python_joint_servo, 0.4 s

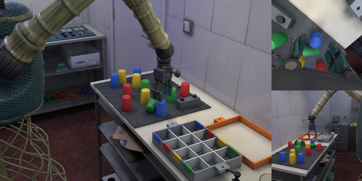R joints 134 11 17 103 -34 -38 89, 745 -165 122, 0 -1 -100, -84 -55 1, 67. Torso joints 688. Base. Camera 227 -1512 841, 25 87 -44, 96 -27 1
arm.servo_j([2.335, 0.199, 0.295, 1.803, -0.594, -0.667, 1.550])
arm.gripper.move(0.067)
torso.move(0.688)
base.move(0.000, 0.000, 0.000)

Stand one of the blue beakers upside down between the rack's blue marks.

arm.servo_j([2.335, 0.188, 0.295, 1.801, -0.580, -0.665, 1.570])
